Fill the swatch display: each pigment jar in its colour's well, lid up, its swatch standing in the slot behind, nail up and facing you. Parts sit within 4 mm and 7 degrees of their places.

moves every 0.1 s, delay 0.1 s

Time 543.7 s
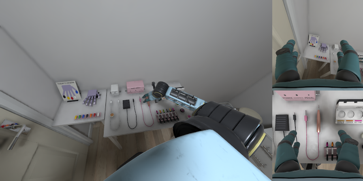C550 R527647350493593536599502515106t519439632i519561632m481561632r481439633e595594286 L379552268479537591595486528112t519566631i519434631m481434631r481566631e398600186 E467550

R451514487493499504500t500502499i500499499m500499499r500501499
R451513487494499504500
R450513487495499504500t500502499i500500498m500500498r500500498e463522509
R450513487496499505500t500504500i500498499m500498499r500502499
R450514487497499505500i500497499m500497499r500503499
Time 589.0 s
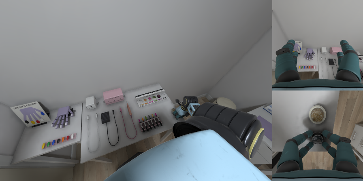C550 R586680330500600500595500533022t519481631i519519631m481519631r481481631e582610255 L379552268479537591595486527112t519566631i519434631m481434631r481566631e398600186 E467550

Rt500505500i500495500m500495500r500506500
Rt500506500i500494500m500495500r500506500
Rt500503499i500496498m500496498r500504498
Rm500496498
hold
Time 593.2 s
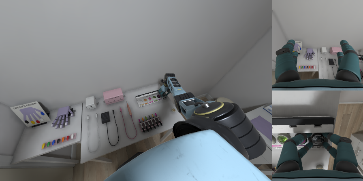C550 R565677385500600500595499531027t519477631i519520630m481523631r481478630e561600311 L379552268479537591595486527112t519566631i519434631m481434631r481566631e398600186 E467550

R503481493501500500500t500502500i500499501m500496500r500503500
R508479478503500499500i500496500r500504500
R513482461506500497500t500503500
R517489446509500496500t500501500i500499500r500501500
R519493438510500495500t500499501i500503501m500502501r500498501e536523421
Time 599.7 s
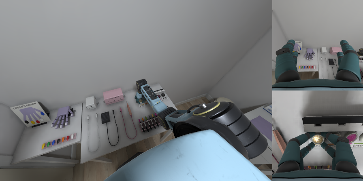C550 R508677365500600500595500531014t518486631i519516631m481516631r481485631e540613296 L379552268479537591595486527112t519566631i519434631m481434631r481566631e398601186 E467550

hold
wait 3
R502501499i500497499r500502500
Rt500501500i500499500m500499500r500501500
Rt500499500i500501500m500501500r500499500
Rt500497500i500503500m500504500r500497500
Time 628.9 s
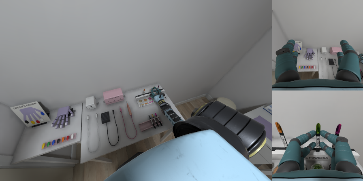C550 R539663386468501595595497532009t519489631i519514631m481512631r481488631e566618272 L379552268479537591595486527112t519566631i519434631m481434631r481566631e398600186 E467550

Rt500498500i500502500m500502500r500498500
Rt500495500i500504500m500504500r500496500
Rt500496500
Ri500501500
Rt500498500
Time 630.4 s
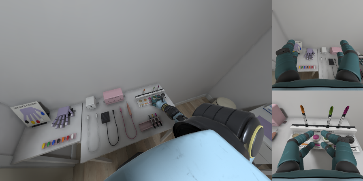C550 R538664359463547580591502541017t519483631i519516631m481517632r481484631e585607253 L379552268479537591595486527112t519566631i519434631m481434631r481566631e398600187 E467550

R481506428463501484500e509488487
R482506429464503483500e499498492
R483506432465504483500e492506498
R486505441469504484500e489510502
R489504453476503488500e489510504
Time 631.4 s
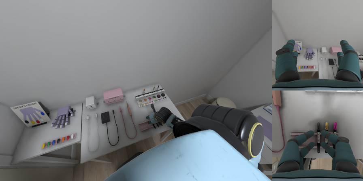C550 R529669319489595530594500535017t519483631i519516631m481517632r481484631e587604247 L379552268479537591595486527112t519566631i519434631m481434631r481566631e398600187 E467550

R500500500500500500500
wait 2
R500505502494500498500
R500509504487500495500
R500514506481500492500
R499515507479500492500
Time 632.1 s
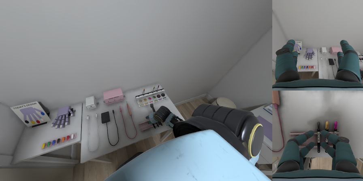C550 R528670319491596526594500534017t519483631i519516631m481517632r481484631e585606250 L379552268479537591595486527112t519566631i519434631m481434631r481566631e398600187 E467550

R499518507481500493500
R500520505485500494500
R500518502490500496500
R501514500
hold
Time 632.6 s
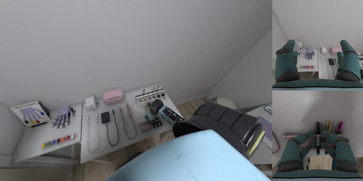C550 R528678321500600501594499535017t519483631i519516631m481517632r481484631e578613263 L379552268479537591595486528112t519566631i519434631m481434631r481566631e398600186 E467550

R501504499
hold
Rt500505500i500495500m500494500r500506500
hold
Rt500505500i500495500m500494500
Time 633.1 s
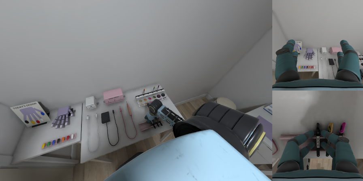C550 R528679321501600500594499534016t519484631i519516631m481516632r481484631e577613263 L379552268479537591595486527112t519566631i519434631m481434631r481566631e398600186 E467550

Rt500505500i500495500m500493500r500506500
Rt500501499i500498499m500497498r500503498
Rm500497498r500503498
Rt500500499
hold
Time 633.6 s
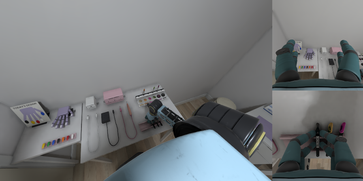C550 R528679321501600500594499534009t519488631i519512631m481512632r481488632e577613263 L379552268479537591595486527112t519566631i519434631m481434631r481566631e398600186 E467550

Rr500502499
hold
hold
R503488504503500501500
R507477511507500502500e513492498
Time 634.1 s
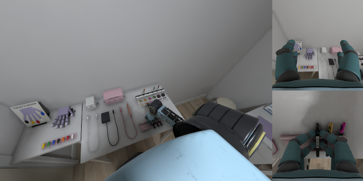C550 R528679321501600500594499534009t519488631i519512631m481512631r481488631e578613263 L379552268479537591595486527112t519566631i519434631m481434631r481566631e398600186 E467550

R516471526516500505500e522487492
R525472540525501508500e526483485
R532475550532502509500e526481478
R535476555535502510500
R536476557537502510500
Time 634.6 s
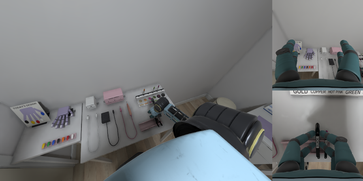C550 R534670332494597522594499533009t519488631i519512631m481512631r481488631e585609259 L379552268479537591595486527112t519566631i519434631m481434631r481566631e398600186 E467550

R536476558537501510500m500498500
R536476558537501510500
R536477557537501511500e505494491
R536478558537501512500e506495501
R537478558537500513500e508496512
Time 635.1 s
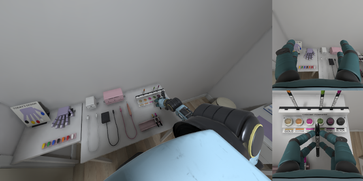C550 R549660358481570569595497530009t519488631i519512631m481512632r481488631e590603253 L379552268479537591595486527112t519566631i519434631m481434631r481566631e398600186 E467550

R537478558537498514500m500497499
R535479558536497514500
R529481557535497514500
R521485554532498513500
R510491546528499511500
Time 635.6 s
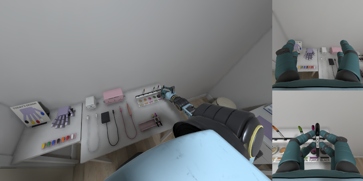C550 R561651382469526592595500532009t519488631i519512631m481512632r481488631e592602267 L379552268479537591595486527112t519566631i519434631m481434631r481566631e398600186 E467550

R502496536522500508500
R497501522514500505500
R497503511
hold
R500502500501501500500
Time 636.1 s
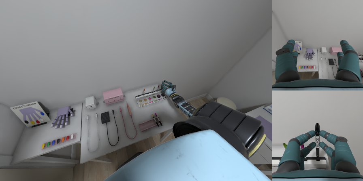C550 R562649394467500594594501533009t519488631i519512631m481512632r481488631e585607278 L379552268479537591595486528112t519566631i519434631m481434631r481566631e398600186 E467550

hold
R500500499
hold
hold
hold
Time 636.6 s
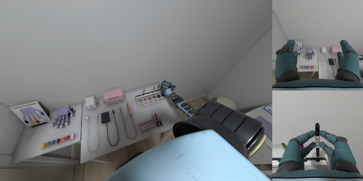C550 R562650394468500595595500532009t519488631i519512631m481512632r481488631e584607278 L379552268479537591595486527112t519566631i519434631m481434631r481566631e398600186 E467550

hold
hold
R500499498
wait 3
R501505499
R501510499
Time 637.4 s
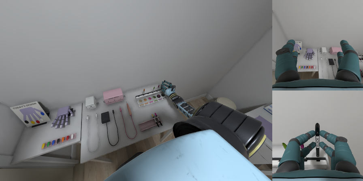C550 R562650394468500595595500532009t519488631i519512631m481512632r481488631e584607278 L379552268479537591595486527112t519566631i519434631m481434631r481566631e398600186 E467550

R500513500
R500513500
R500511500
R501511499
R501512499
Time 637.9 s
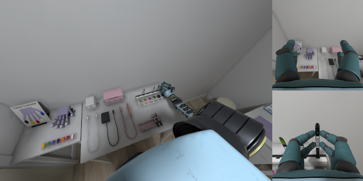C550 R562655394468500595595500532009t519488631i519512631m481512632r481488631e582608281 L379552268479537591595486527112t519566631i519434631m481434631r481566631e398600186 E467550

R501515499
R500517499
R500517499
R500512499
R500507499
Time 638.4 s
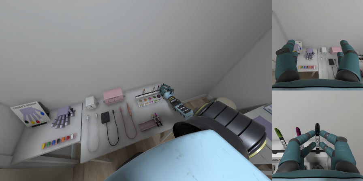C550 R562661394468500595595500532009t519488631i519512631m481512632r481488631e577610286 L379552268479537591595486527112t519566631i519434631m481434631r481566631e398600186 E467550

hold
hold
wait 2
Ri500499500m500499499r500501500
Rt500499500i500501500m500499500r500501500
Rt500498500i500502500m500502500r500498500
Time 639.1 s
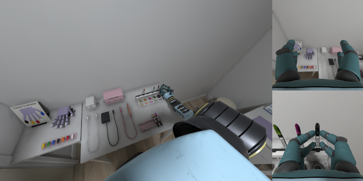C550 R562662394468500595595500532009t519488631i519512631m481512632r481488631e576610286 L379552268479537591595486527112t519566631i519434631m481434631r481566631e398600186 E467550

Rt500496500i500504500m500504500r500496500
hold
Rt500498500m500504500
hold
hold
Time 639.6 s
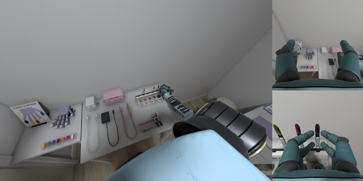C550 R562662394468500595595500532017t519484631i519516631m481516632r481484631e576610286 L379552268479537591595486527112t519566631i519434631m481434631r481566631e398600186 E467550

R503498492498500499500m500500499
R506497480493500498500
R505497464487500495500
R497497449480500493500
R486499440475499491500
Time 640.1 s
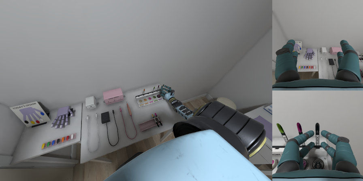C550 R564662389468506595595500532017t519484631i519516631m481517631r481484631e582609279 L379552268479537591595486527112t519566631i519434631m481434631r481566631e398600186 E467550

R476500435471499490500
R471501435470498489500
R468502435469498488500
R468503435468498488500e498491457
R468503436468498489500
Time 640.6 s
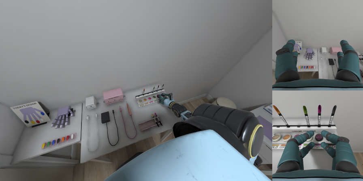C550 R554664362472550582595499533017t519484631i519516631m481517631r481484631e589603250 L379552268479537591595486528112t519566631i519434631m481434631r481566631e398600186 E467550

R469504436468499489500
R469504436468499489500
R469505438468499489500
R470505440469499489500e493506500
R474504448473499490500e494507505
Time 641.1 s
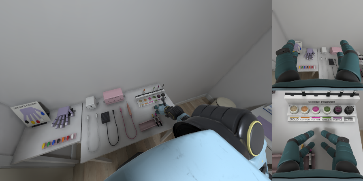C550 R543667339480581556594500534017t519484631i519516631m481517631r481484631e587602242 L379552268479537591595486528112t519566631i519434631m481434631r481566631e398600187 E467550

R480503458479499493500e495506506
R487502471486499495500e497505505
R494502483
R498501491
hold
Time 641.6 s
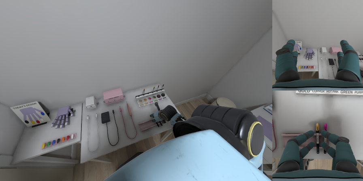C550 R536668322489594532594499535017t519484631i519516631m481517631r481484631e586604243 L379552268479537591595486528112t519566631i519434631m481434631r481566631e398600187 E467550

hold
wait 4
R500501501
hold
hold
hold
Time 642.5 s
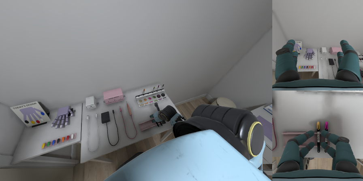C550 R536668321489595531594500535017t519484631i519516631m481517631r481484631e586604243 L379552268479537591595486527112t519566631i519434631m481434631r481566631e398600187 E467550

hold
R500505502493500498500
R500509504487500495500
R499513507481500493500
R499515508478500492500
R499518507480500493500
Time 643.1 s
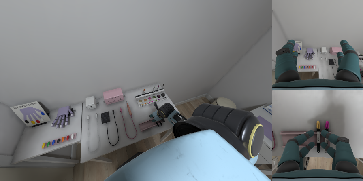C550 R536672323494598517594500535017t519484631i519516631m481517631r481484631e583609253 L379552268479537591595486527112t519566631i519434631m481434631r481566631e398600187 E467550

R499520505484500494500
R500518503
R501514501495500498500
hold
R501504499
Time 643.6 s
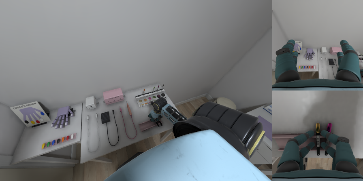C550 R536679324500600500594500535017t519484631i519516631m481517631r481484631e578613261 L379552268479537591595486528112t519566631i519434631m481434631r481566631e398600186 E467550

hold
Rt500505500i500495500m500496500r500506500
hold
Ri500495500m500496500
Rt500505500i500495500m500496500r500506500
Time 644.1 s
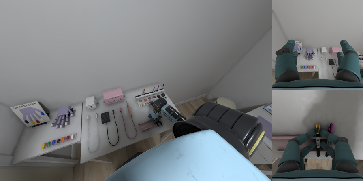C550 R536679324500600500594500535010t519488631i519513631m481514631r481488631e578613262 L379552268479537591595486527112t519566631i519434631m481434631r481566631e398600186 E467550

Rt500501499i500498499m500499499r500502499
Rr500502499
Rt500500499m500499499
hold
hold
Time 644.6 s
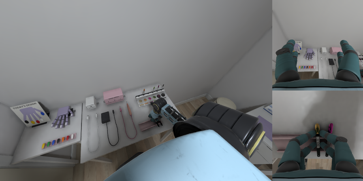C550 R536679324500600500594500535009t519488631i519512631m481514631r481489631e578613262 L379552268479537591595486527112t519566631i519434631m481434631r481566631e398600186 E467550

R498488503503499503500
R495477507507498506500
R489470517515497512500e512492489
R484471526522496518500
R479473533528495523500
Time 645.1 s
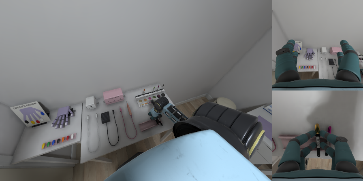C550 R533673327493599509593504537009t519488631i519512631m481514631r481489631e580612260 L379552268479537591595486527112t519566631i519434631m481434631r481566631e398600186 E467550

R478474536531495525500
R476474538533495526500
R476475539534496525500
R475475540536498523500
R475475540537501521500
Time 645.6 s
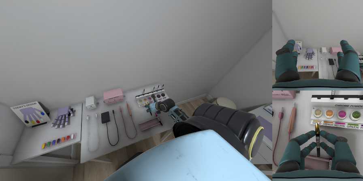C550 R523663343460580545586515548009t519488631i519512631m481514631r481489631e582609252 L379552268479537591595486527112t519566631i519434631m481434631r481566631e398600187 E467550

R475475539538506517500
R475476538538510513500
R476478536537515509500
R476480534536517506500
R476484533533517505500
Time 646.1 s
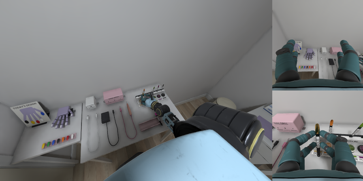C550 R513652361457535583590507543009t519488631i519512631m481514631r481489631e565616247 L379552268479537591595486528112t519566631i519434631m481434631r481566631e398600186 E467550

R478488533530514505500
R481494531525509506500
R486499527520505506500
R492503519513502504500
R498505510
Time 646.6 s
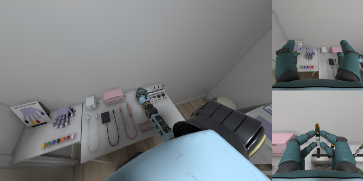C550 R506648372467504594594500533009t519488631i519512631m481514631r481489631e552620253 L379552268479537591595486528112t519566631i519434631m481434631r481566631e398600186 E467550

hold
hold
hold
hold
hold
R500505501499500501500
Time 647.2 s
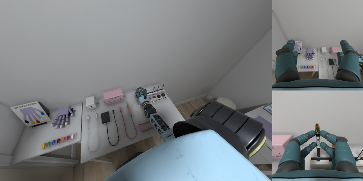C550 R506649374468500595595500532009t519488631i519512631m481514631r481489631e551621257 L379552268479537591595486527112t519566631i519434631m481434631r481566631e398600186 E467550

R500511501498500502500
R500514501498500503500
R501515501498500502500
R501513501
R501512500
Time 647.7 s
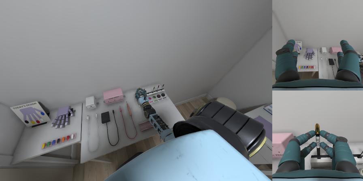C550 R505654375468501595595503532009t519488631i519512631m481514631r481489631e551621259 L379552268479537591595486527112t519566631i519434631m481434631r481566631e398600186 E467550

R501513500
R501514500
R501517500
R501518499
R501514499
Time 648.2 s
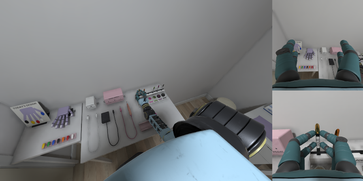C550 R505660375468501595595503532009t519488631i519512631m481514631r481489631e551621263 L379552268479537591595486527112t519566631i519434631m481434631r481566631e398600186 E467550

hold
hold
hold
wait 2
Ri500499500
Rm500499500r500501500
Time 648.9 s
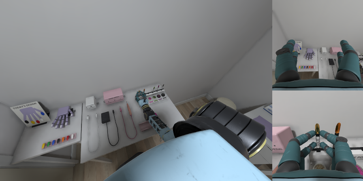C550 R505662375468501595595503532009t519488631i519512631m481514631r481489631e550621264 L379552268479537591595486527112t519566631i519434631m481434631r481566631e398600186 E467550

Rt500499500i500501500m500501500r500499500
Rt500496500i500503500m500503500r500496500
Rm500503500
Rt500498500r500495500
R502500497499500500500t500499500i500502500m500501500
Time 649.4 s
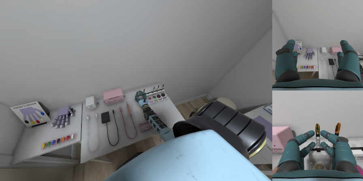C550 R505662375468501595595503532015t519484631i519515631m481517631r481486631e550621264 L379552268479537591595486527112t519566631i519434631m481434631r481566631e398600186 E467550

R505498487495500499500
R511497474490500497500
R521497462482496495500
R530499454475493493500
R538501451469490491500
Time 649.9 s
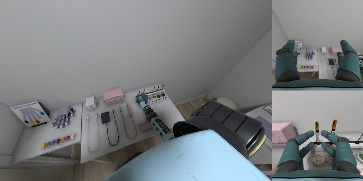C550 R511662365465519592594504534017t519484631i519516631m481517631r481483631e557619251 L379552268479537591595486527112t519566631i519434631m481434631r481566631e398600186 E467550

R542503450465490489500e553475465
R543505449463492487500e546474472
R544506449462495485500e536477477
R543506449462499483500e524481482
R543506450463501481500
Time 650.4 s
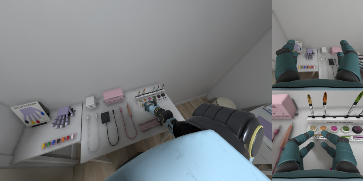C550 R525665346464561571591507541017t519484631i519516631m481517631r481483631e571611240 L379552268479537591595486527112t519566631i519434631m481434631r481566631e398600186 E467550

R542507452465503480500
R540507455467503481500
R533506463473503484500
R525504472480502488500
R515503482488502493500
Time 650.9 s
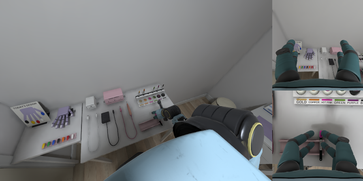C550 R540668328484591537593502536017t519484631i519516631m481517631r481483631e576607237 L379552268479537591595486527112t519566631i519434631m481434631r481566631e398600187 E467550

R508502489
R504501495
hold
hold
hold
R500505502494500497500
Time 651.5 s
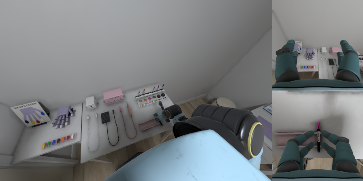C550 R543669324488595530594501534017t519484631i519516631m481517631r481483631e577607237 L379552268479537591595486527112t519566631i519434631m481434631r481566631e398600187 E467550

R500509504487499495500
R500513507481499492500
R500515508479499491500e496518550
R500518508481500492500
R501519506484500494500
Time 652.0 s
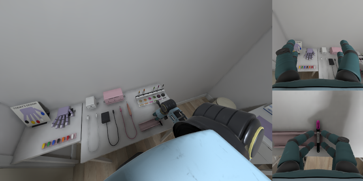C550 R543674326497600509594500535017t519484631i519516631m481517631r481483631e576613251 L379552268479537591595486527112t519566631i519434631m481434631r481566631e398600186 E467550

R501518503490500496500
R501513501
R501508499
hold
hold
